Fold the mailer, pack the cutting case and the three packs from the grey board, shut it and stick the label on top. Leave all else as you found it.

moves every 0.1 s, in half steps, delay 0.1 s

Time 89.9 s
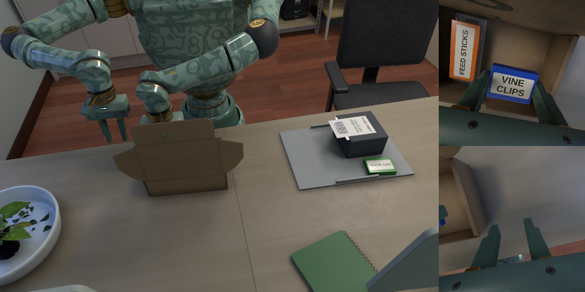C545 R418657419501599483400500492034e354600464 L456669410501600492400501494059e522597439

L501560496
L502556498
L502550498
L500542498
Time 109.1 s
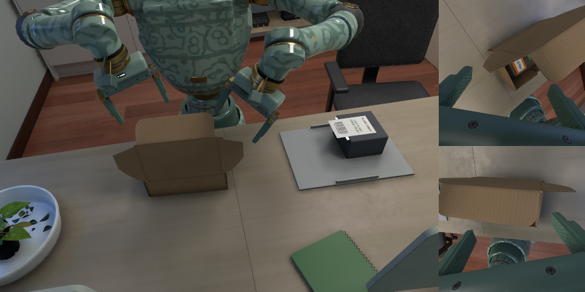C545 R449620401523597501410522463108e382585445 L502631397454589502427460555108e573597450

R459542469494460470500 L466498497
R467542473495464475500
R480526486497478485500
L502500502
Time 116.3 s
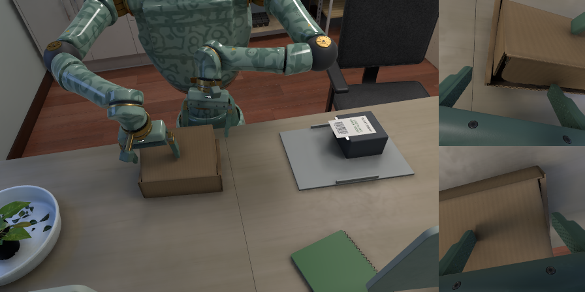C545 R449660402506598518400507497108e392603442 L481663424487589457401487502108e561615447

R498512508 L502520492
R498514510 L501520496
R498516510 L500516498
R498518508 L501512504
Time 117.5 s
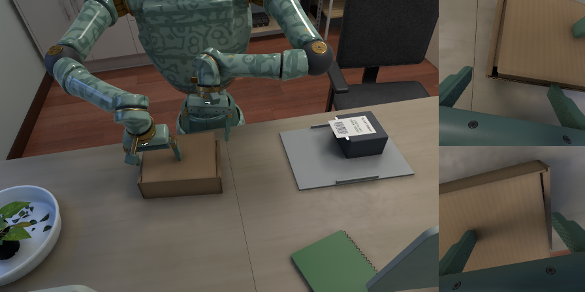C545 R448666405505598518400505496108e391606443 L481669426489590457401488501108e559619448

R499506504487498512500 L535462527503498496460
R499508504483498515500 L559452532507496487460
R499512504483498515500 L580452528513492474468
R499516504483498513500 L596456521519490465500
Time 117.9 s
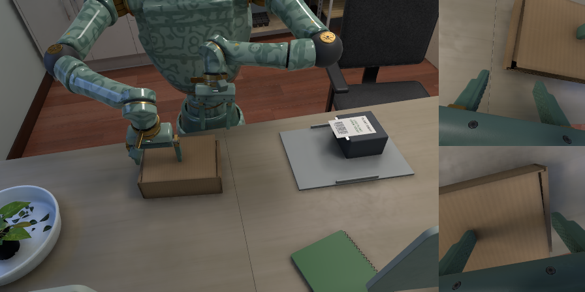C545 R448667406497600508400497495108e391605443 L490661431496591460400494498048e564613448

R500518502486500509500 L606460513522488460500
R500516502491500506500 L613464508523488458500e527424507
R500514502 L613468504523488458500e526432513
L616474499523486456500e524440515
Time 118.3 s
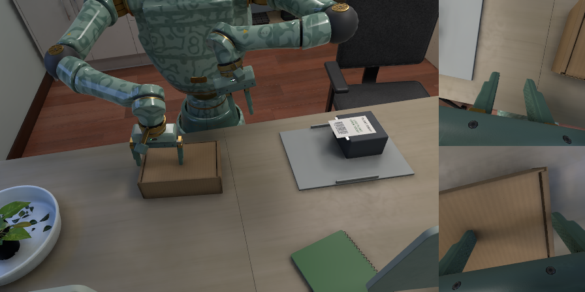C545 R448670406492600499400492495107e391605443 L513653433524593474403523492036e570596448

R498504502502500500503 L615478495523486456500
R495484503 L614484490523488458500
R493458503 L611490486522488460500
R483438505501500496500 L611500484522488460500
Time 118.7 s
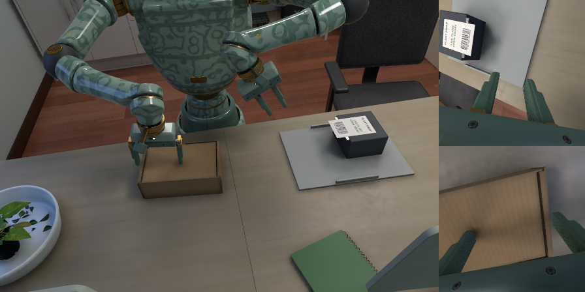C545 R448667406492600500400492495110e390605443 L537649431554584491416553489036e575585452

R472436509500500490500 L607510485522488462500
R463450511500500488500e445484518 L596520489517490467500
R461466511502500490500e451494519 L583530494513492474500
R474482507 L568538497
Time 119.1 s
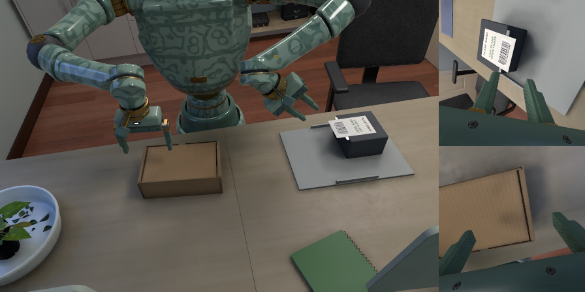C545 R441656408499600500400499495110e382599445 L559652428573568506433574491036e577583453

L553536498503498495500
L530522502
L510508502
hold
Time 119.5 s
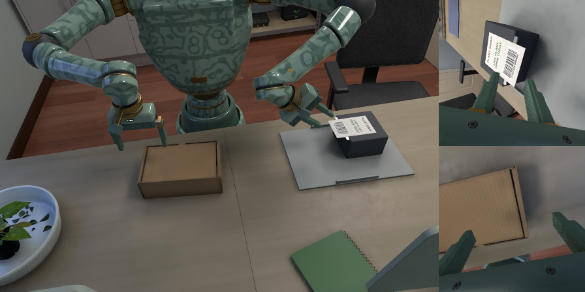C545 R440654408500600500400500495110e378598447 L568658428576564509436577492036e581589455

hold
R502498500500500500460 L518512502
R500498500500500500460 L536528501500502500500
R500500502500500500460 L549538502
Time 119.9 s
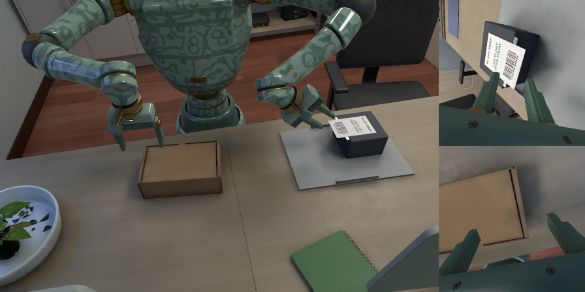C545 R439654408500600501400500495081e378598447 L571660428576564509436577493036e582590456

R500500502500500500460 L548536504
R500500502500500500466 L536524505
L522510504
L510496502
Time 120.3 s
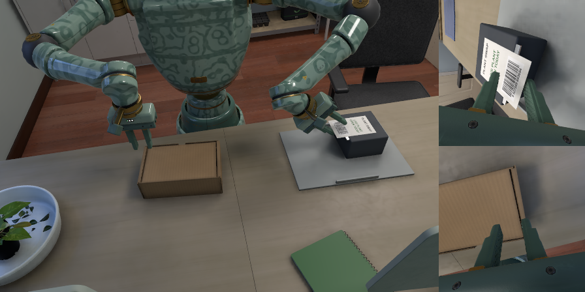C545 R439654408500600501400500495028e378598447 L579667429576564509436577493036e588597462

R500498500 L504486501
hold
hold
hold
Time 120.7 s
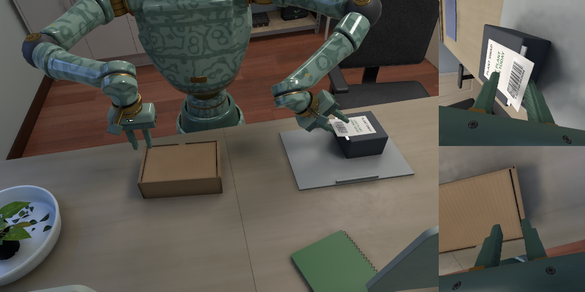C545 R439654408500600501400500495028e378598447 L580665429576564509436577493036e589596463

L500498502500500502464
L500498502
hold
L498502500500500500500
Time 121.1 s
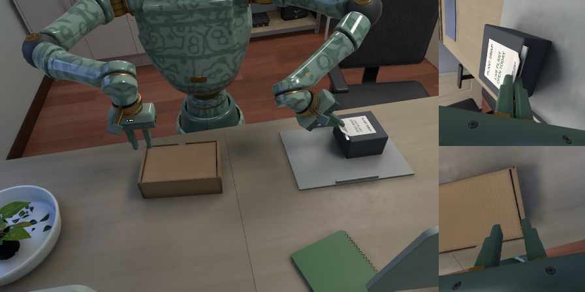C545 R439654408500600501400500495028e378598447 L581665429576565509436576493000e590596463

hold
hold
L498482502
L498464502
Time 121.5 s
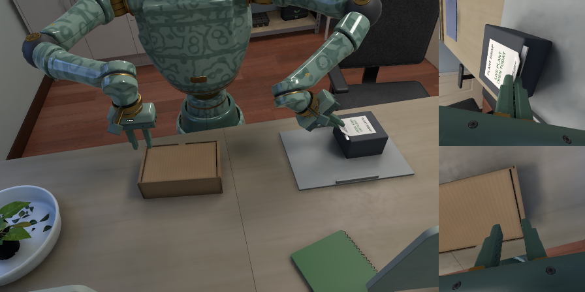C545 R439654408500600501400500495028e378598447 L581665429576564509437577493000e589596463

L498452502
L498450502
L494444499
L484438499
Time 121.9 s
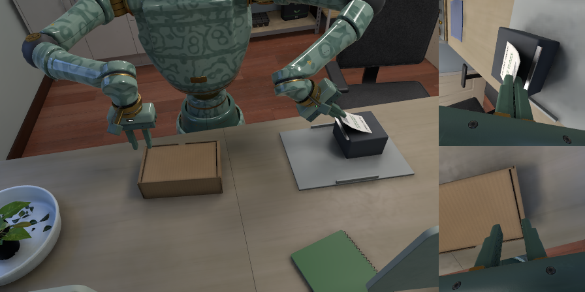C545 R439654408500600501400500495028e378598447 L580655429576565508436576493000e590589464

L466430497500504498500e482450488
L452430494500510498500e469436482
L444444483500530498500
L442464472500550498500
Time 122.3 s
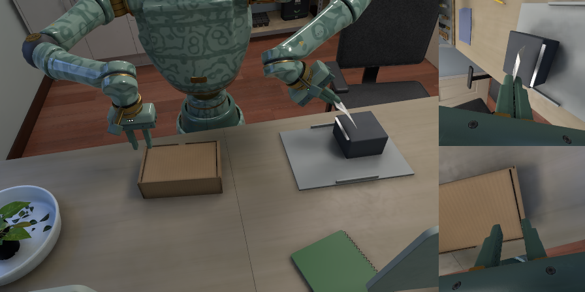C545 R439654408500600501400500495028e378598447 L572641427576564503436577497000e587578462

L444480464500562498500
L445488458498564498500e497516493
L444494452498562500500e507534497
L443496450498562500500e520564504
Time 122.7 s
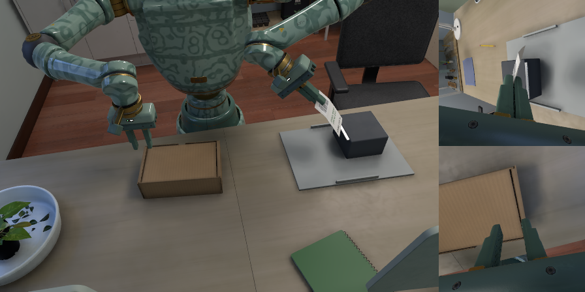C545 R439654408500600501400500495028e378598447 L559636419571563470442578525000e584577460

L447498451498564500500e522578511
L449500451498564500500
L446502454496564499500
L440502462496564499500
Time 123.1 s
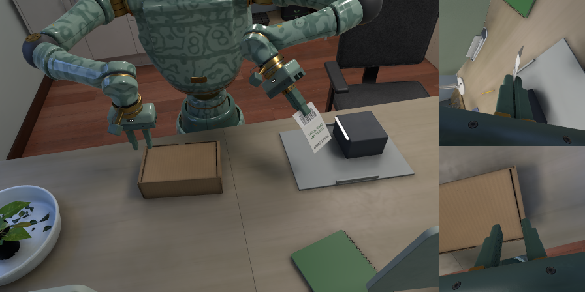C545 R439654408500600501400500495028e378599447 L547636408551563441460578548000e588591461

L437504469496564499500
L432506474496564501500
L429506480498564502500e518506522
L429506488498564502500e520500524
